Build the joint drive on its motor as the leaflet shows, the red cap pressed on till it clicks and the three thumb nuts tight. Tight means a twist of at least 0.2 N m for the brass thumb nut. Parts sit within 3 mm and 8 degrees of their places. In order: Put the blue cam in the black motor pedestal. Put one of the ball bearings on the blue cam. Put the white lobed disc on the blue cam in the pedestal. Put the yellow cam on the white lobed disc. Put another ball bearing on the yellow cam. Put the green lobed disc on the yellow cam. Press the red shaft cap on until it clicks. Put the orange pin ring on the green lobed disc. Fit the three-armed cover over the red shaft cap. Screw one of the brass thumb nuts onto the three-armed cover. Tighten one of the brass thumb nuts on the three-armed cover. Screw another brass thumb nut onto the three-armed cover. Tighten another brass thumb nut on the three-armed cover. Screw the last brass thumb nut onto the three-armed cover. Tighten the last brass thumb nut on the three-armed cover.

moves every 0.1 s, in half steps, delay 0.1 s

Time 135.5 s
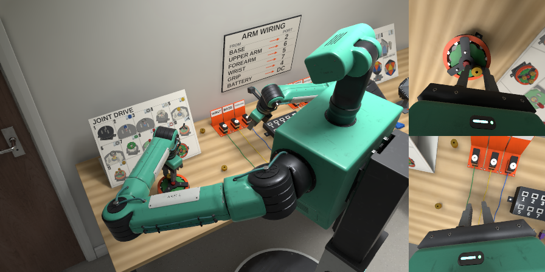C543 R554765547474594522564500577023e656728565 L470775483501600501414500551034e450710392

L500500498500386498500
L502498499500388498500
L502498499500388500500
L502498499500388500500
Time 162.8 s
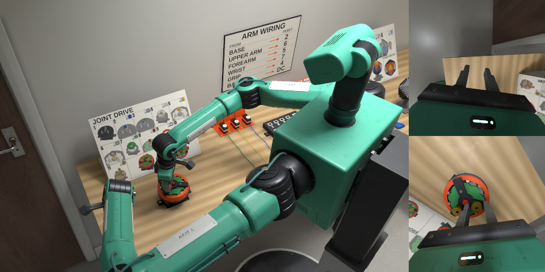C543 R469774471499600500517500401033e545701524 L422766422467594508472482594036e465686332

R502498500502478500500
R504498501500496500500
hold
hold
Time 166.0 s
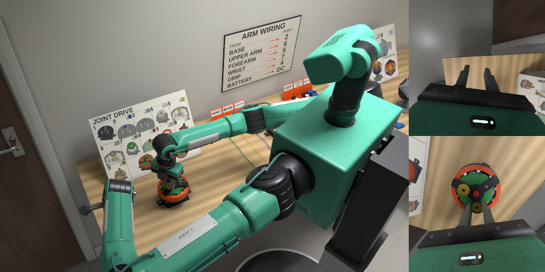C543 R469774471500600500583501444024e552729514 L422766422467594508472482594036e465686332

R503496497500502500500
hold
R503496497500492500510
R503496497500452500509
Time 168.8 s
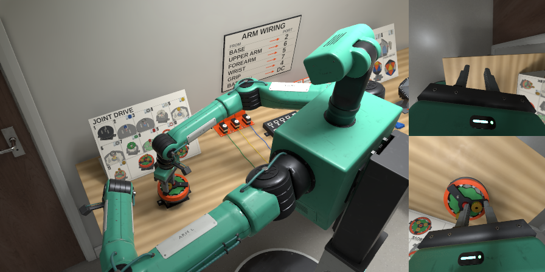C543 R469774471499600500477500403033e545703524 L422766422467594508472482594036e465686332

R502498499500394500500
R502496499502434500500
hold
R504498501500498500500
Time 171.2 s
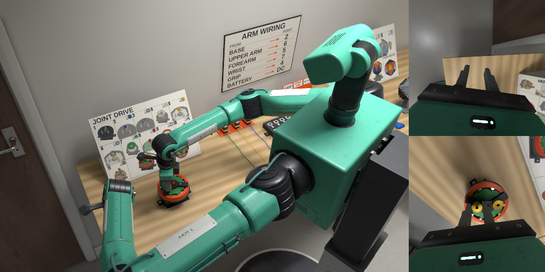C543 R469774471499600501518500598025e548715521 L422766422467594508472482594036e465686332

R505498497498612500500e506528485
R505498497500614500500
R505498497500614500500
R505498497498612501500
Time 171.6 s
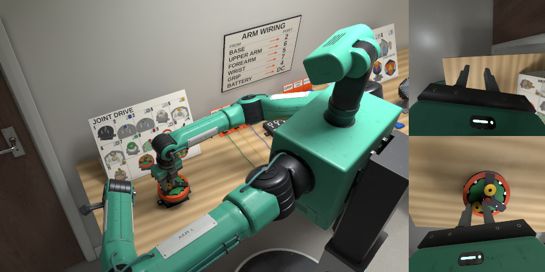C543 R469775471500600501587500550025e549720519 L422766422467594508472482594036e465686332

R505498497498612501500
R505498497498614500500e506530477
R503498497500612500500
R503498497500604500500
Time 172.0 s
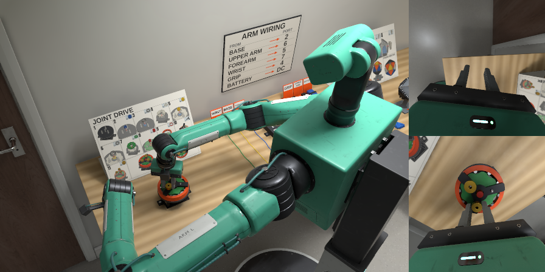C543 R469775471500600501594501467025e551726516 L422766422467594508472482594036e465686332

R503498497498566501500
R503498497498524501500
hold
hold
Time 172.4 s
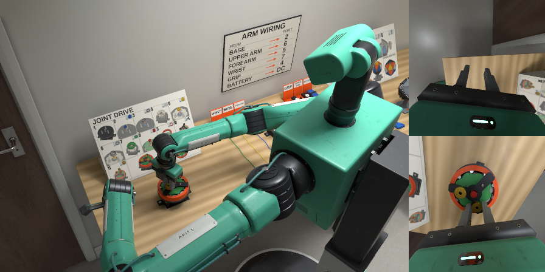C543 R469775471500600500580501440025e552728515 L422766422467594508472482594036e465686332

R503498497500450500510
R503498497500402500508
R503498497500386500500
R502496500500386500500
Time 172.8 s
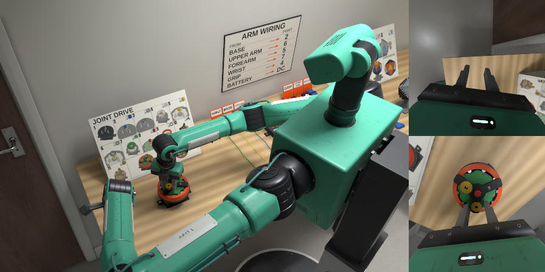C543 R469775471500600500600500505033e550724517 L422766422467594508472482594036e465686332

R504496501500386500500
R503498503500388500500e492480506
R502498500500388500500
R502498499500386500500
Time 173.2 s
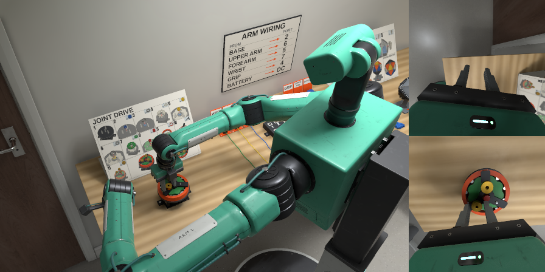C543 R469775471500600500569500572033e549718520 L422766422467594508472482594036e465686332

R504498499500388500500
R504498501500388500500
R502498500500386500500
R502496500500386500500
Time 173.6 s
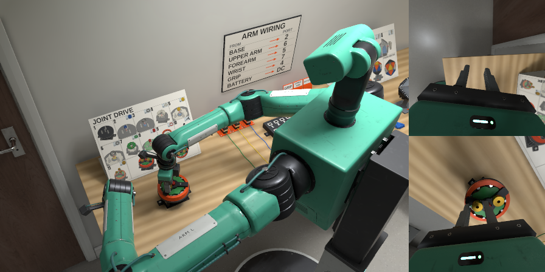C543 R469775471500600501490499599033e547713522 L422766422467594508472482594036e465686332

R504496499498388500500e494488499
R504498501500388500500
R504498501500386500500
R502498500500386500500
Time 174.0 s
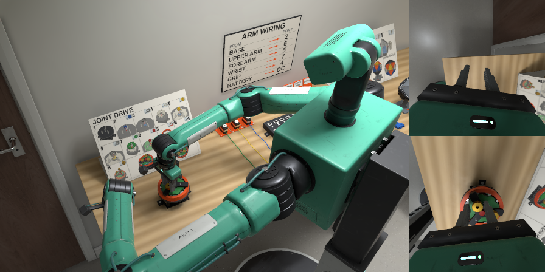C543 R469775471500600500417499556033e547709523 L422766422467594508472482594036e465686332

R502498500500388500500
R502498499500388500500
R502496499500386500500
R504496501500386500500
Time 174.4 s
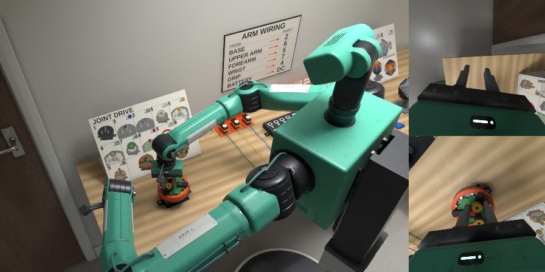C543 R469775471499600500403499474033e546705523 L422766422467594508472482594036e465686332

R504498501500386500500e497496497
R504498501500388500500
R504498501500388500500
R502498500500386500500
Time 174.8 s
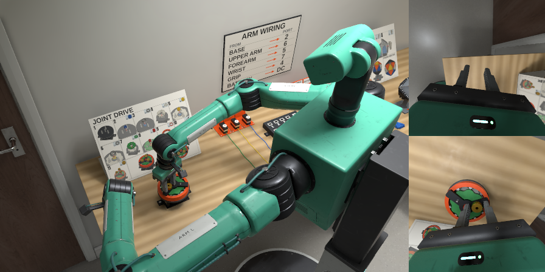C543 R469774471499600500457500410033e545703524 L422766422467594508472482594036e465686332

R502498499500386498500
R502498499500396500500
R502498500500436500500
R503498503500478500500
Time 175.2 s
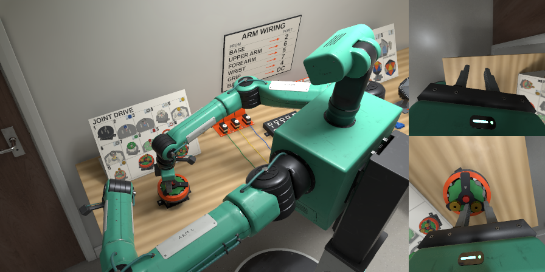C543 R469775471500600500527500404033e544701523 L422766422467594508472482594036e465686332

hold
hold
R504498499500548500482
R504498499500596500500
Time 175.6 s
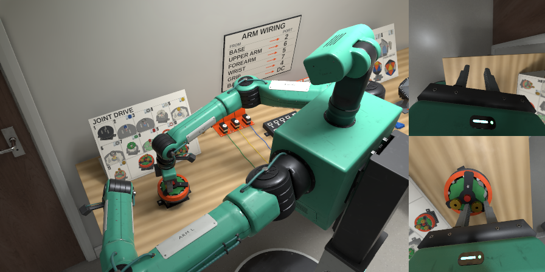C543 R469775471500600500514500401025e545701524 L422766422467594508472482594036e465686332

R502498499500612500500
R502498499500614500500e502518492
R502498499500614500500
R502498499500614500500
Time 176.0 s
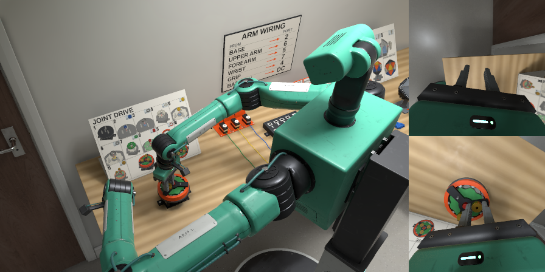C543 R469775471500600500434500425025e545704523 L422766422467594508472482594036e465686332

R504498499500614500500
R504498499500614500500
R504498499500612500500
R504498499500612500500e504522493
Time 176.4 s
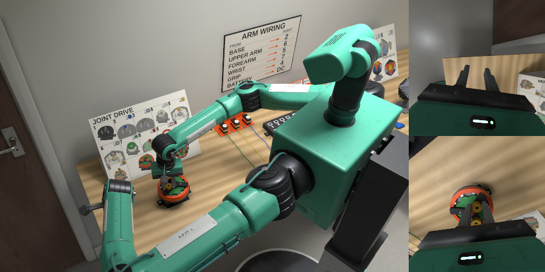C543 R469775471500600500400500502025e546706523 L422766422467594508472482594036e465686332

R504498499500614500500
R504498499500614500500
R504498499500614502500
R504498499500614502500
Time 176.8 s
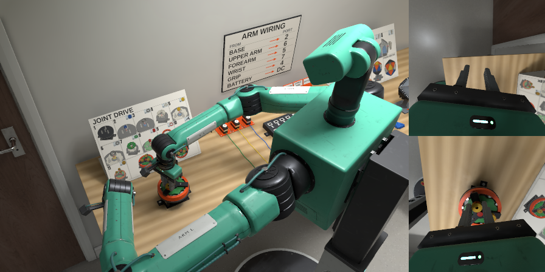C543 R469775471499600500437500578025e547710522 L422766422467594508472482594036e465686332

R504496499500614500500
R504496499500614500500e503524486
R504496499500614500500
R505496497500614500500
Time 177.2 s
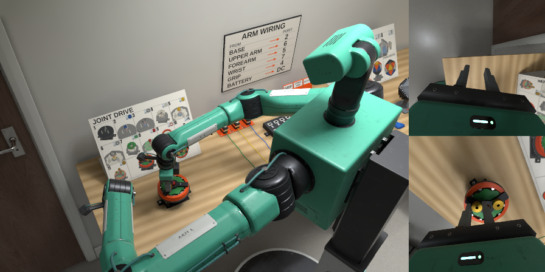C543 R469775471499600500519500598025e548715521 L422766422467594508472482594036e465686332

R505496497498612500500
R505496497498612500500
R505496497500612500500
R505496497500614500500e505528481
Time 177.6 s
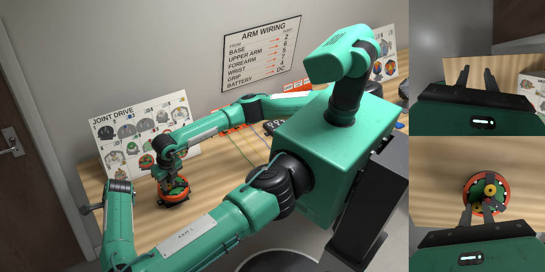C543 R469775471500600500587500550025e549719519 L422766422467594508472482594036e465686332

R505496497500614500500
R503496497498612501500
R503496497498614501500
R503496497500606502500
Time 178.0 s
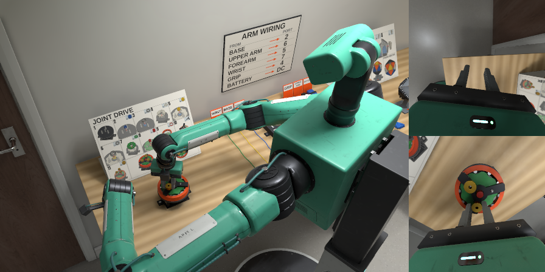C543 R469775471500600500594500466025e551726516 L422766422467594508472482594036e465686332

R503496497500564500500
R503496497500522500500
hold
hold
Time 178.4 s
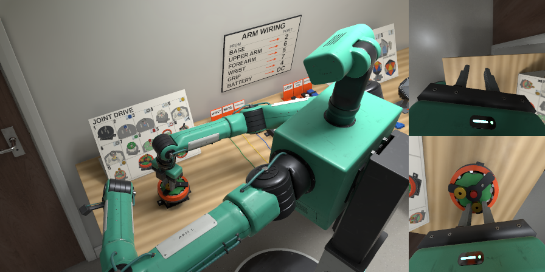C543 R469775471500600501580501440025e552727515 L422766422467594508472482594036e465686332

R503496497498450501510
R503496497498402500508
R502496499500386500500
R502496500500386500500e492476508
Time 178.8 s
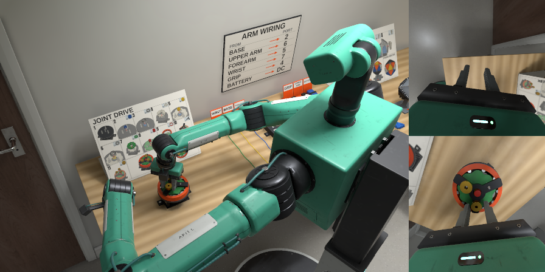C543 R469775471500600500600500505033e550723517 L422766422467594508472482594036e465686332

R504498501500386500500
R504498501500388500500
R504498501500388502500
R502496500500386502500
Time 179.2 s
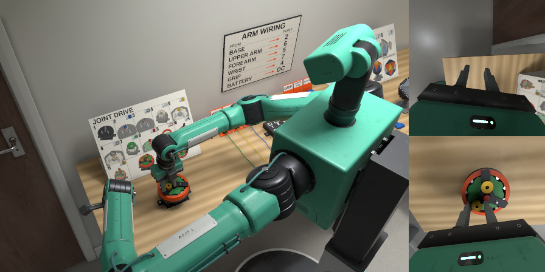C543 R469775471499600500561500579033e549718520 L422766422467594508472482594036e465686332

R502498500500386500500
R502498499500386500500
R504498499500386500500e494484501
R504496501500386500500
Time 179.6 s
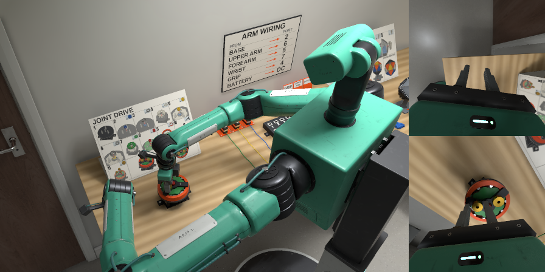C543 R469775471500600500490500599033e548713522 L422766422467594508472482594036e465686332

R502496500500388500500
R502498500500388500500
R504498499500386500500
R504498501500386500500
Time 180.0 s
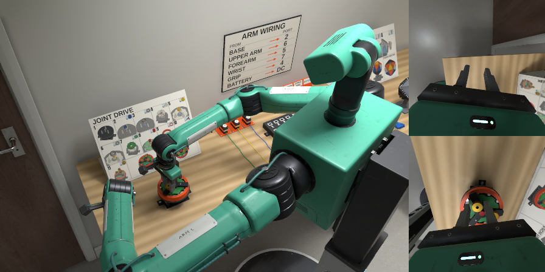C543 R469775471500600500418499557033e546709523 L422766422467594508472482594036e465686332

R502498500500386500500
R502498500500386500500e497492497
R504496501500386500500
R504498501500388500500
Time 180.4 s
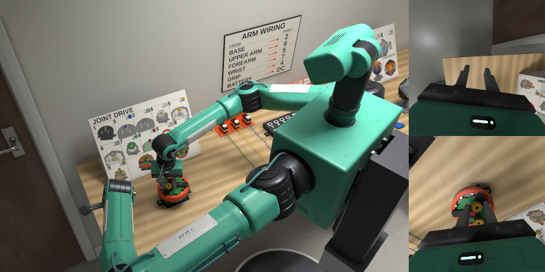C543 R469775471499600500403499474033e546706523 L422766422467594508472482594036e465686332

R502498500500386500500
R502498499500386500500
R504496499500386500500
R504498501500386500500
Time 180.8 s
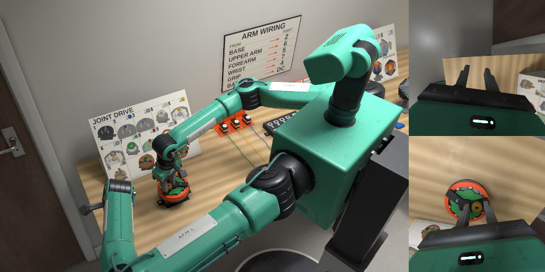C543 R469775471499600500458500409033e545702524 L422766422467594508472482594036e465686332

R502498500500388500500
R502498500500396500500
R504496501500434500500
hold
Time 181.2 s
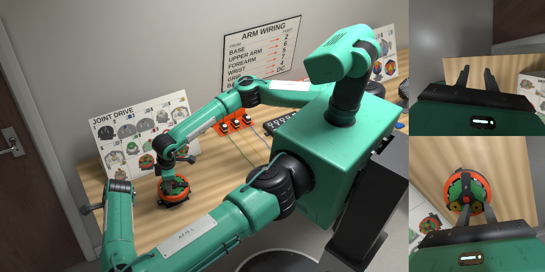C543 R469775471499600500527500404033e545700524 L422766422467594508472482594036e465686332

hold
hold
R502500499500548500482e498514491
R502500499500596500500
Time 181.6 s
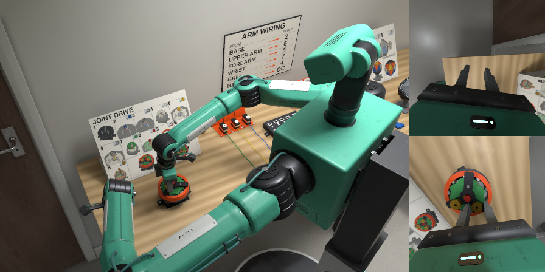C543 R469775471499600500514500401033e545701524 L422766422467594508472482594036e465686332

R502498499500612500500
R502496500500614500500
R504498501500614500500
R504498501500614500500
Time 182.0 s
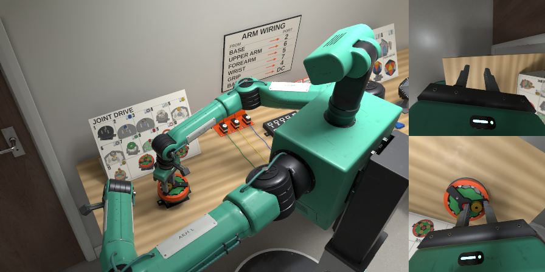C543 R469775471500600500426500433025e545703523 L422766422467594508472482594036e465686332

R504498499500612500500e503520495
R504498501500612500500
R504498501500614500500
R504498499500614500500
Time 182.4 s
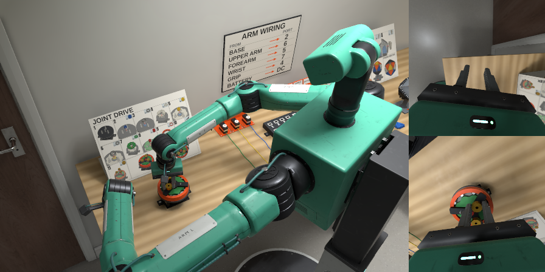C543 R469775471500600500400500502025e546707523 L422766422467594508472482594036e465686332

R504498499500614500500
R504498499500612500500
R504498499500612500500e504522491
R504498499500614500500
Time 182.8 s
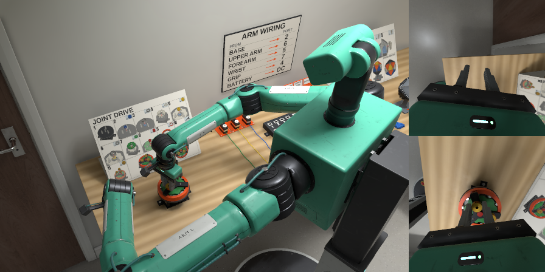C543 R469775471500600500436500577025e547710522 L422766422467594508472482594036e465686332

R504498499500614500500
R504498499500612500500
R504498499500612500500
R504498499500614500500
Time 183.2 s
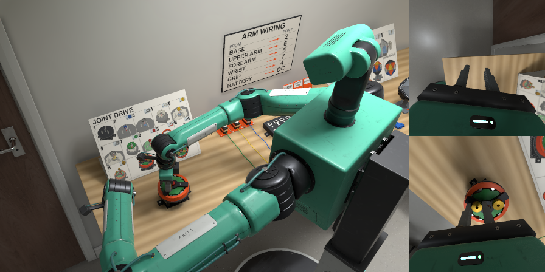C543 R469775471500600500528500596025e548714521 L422766422467594508472482594036e465686332

R505498497500614500500e506528485
R505498497500614500500
R505498497500614500500
R505498497500612500500
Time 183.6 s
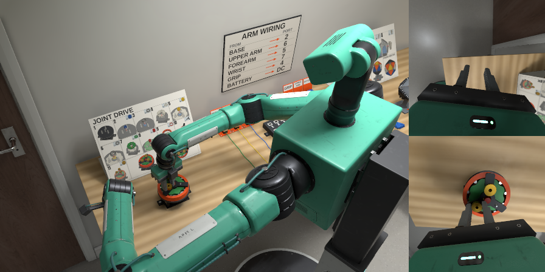C543 R469775471500600500592500540025e549719520 L422766422467594508472482594036e465686332

R505498497500612500500
R503498497500614502500
R503498497498614501500
R502498499498606500500e506528477
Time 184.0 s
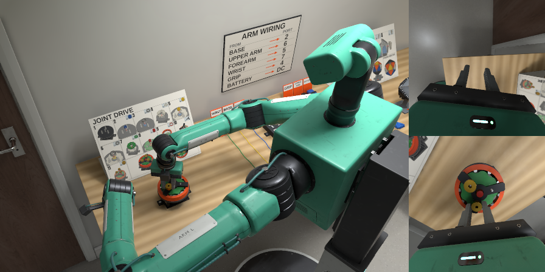C543 R469775471499600500591501458025e551725517 L422766422467594508472482594036e465686332

R504498501500566500500
R504498501500526500500
hold
hold
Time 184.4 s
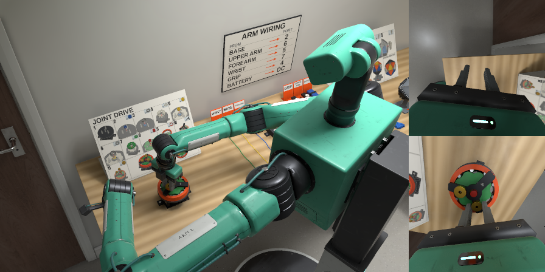C543 R469775471499600500581501441025e552727515 L422766422467594508472482594036e465686332

R504498499500452500510
R504498499500404500508
R504498501500388500500
R503498503502388500500
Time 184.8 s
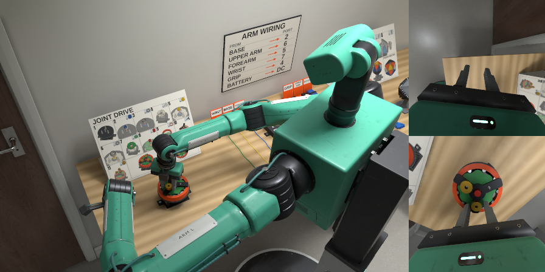C543 R469775471500600500600500505033e550723518 L422766422467594508472482594036e465686332

R504498501502386500500
R502498499500394500500
R502496500500436500500
R504496501500478500500
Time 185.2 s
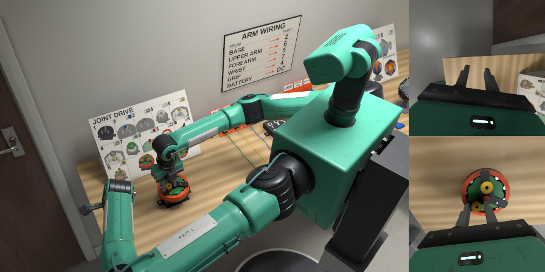C543 R469775471499600500580500561033e549718520 L422766422467594508472482594036e465686332

R504498499
hold
R502498500500504500482
R502498500500520500500
R502498500500536500500e503514488
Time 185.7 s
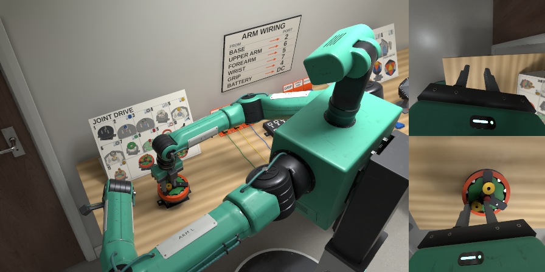C543 R469775471500600500580500559025e549718520 L422766422467594508472482594036e465686332

R502498499500544502500
R504498499500546502500
R502498499500546500500
R502498500500544500500
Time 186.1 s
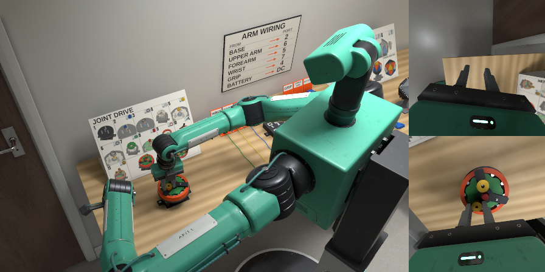C543 R469775471500600501596500527025e550721518 L422766422467594508472482594036e465686332

R502498500500528500500
hold
hold
R504498501500526502500
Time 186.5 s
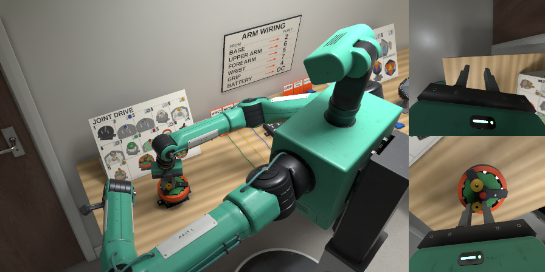C543 R469775471500600501599500515024e550722518 L422766422467594508472482594036e465686332

R504498501500546502500
R504498501500534500500
hold
hold
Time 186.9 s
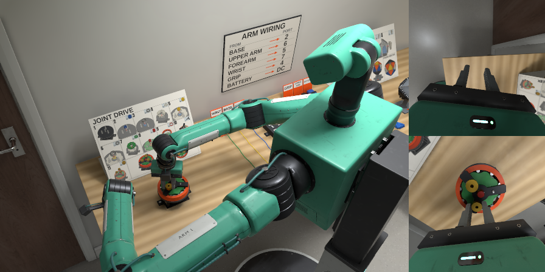C543 R469775471499600500600501494025e550723518 L422766422467594508472482594036e465686332

R504498499500526500500
R504498499500546500500
R504498501500534500500
R504498501
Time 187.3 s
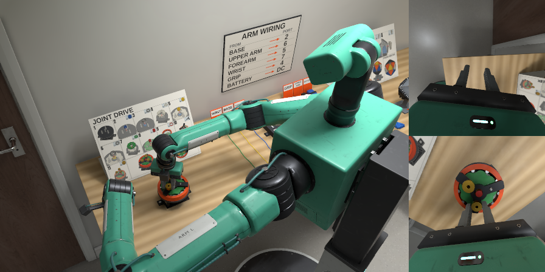C543 R469775471499600500596501474025e551724517 L422766422467594508472482594036e465686332

hold
hold
R504498501500524500500
R504498501500546500500
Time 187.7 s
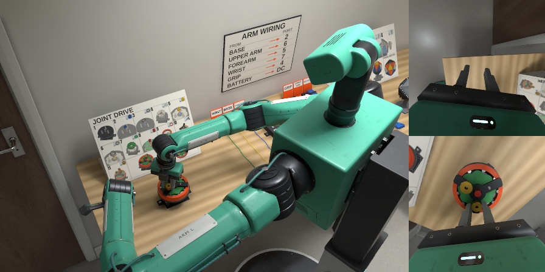C543 R469775471499600500595501469025e551725517 L422766422467594508472482594036e465686332

R504498499500534500500
hold
hold
R504498499500502500511
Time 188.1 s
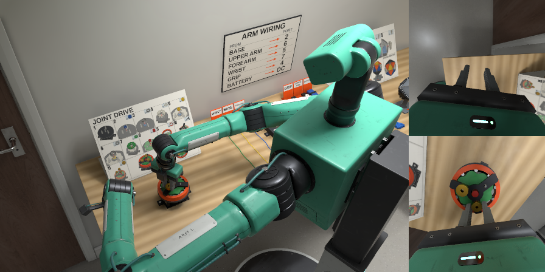C543 R469775471500600501587501451025e551726516 L422766422467594508472482594036e465686332

hold
hold
hold
hold
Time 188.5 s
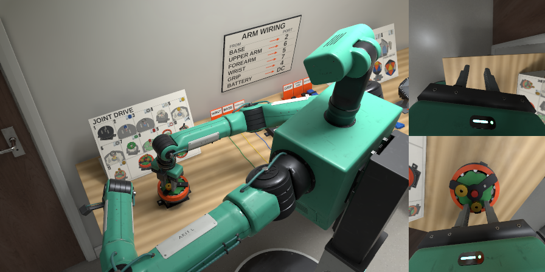C543 R469775471500600501587501451036e551726516 L422766422467594508472482594036e465686332

hold
R502482500500500500508
R505466503
R521468522500504502500
R540480547500506500500
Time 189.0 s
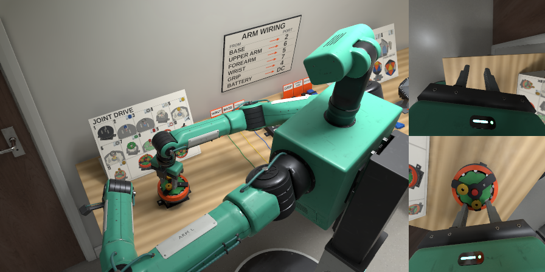C543 R471770473499600501586501449044e552725519 L422766422467594508472482594036e465686332

R559496572498508500500
R573508588498510500500
R582518596500510500500e578534577
R582520596500512498500
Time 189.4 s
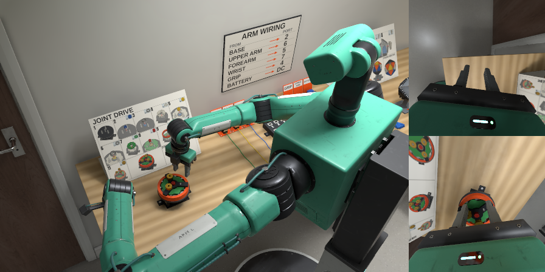C543 R485771491499600500583501444044e567731536 L422766422467594508472482594036e465686332

R582522596500512498500
R580522595500512500500
R579522597500514500500
R579522599500514498500
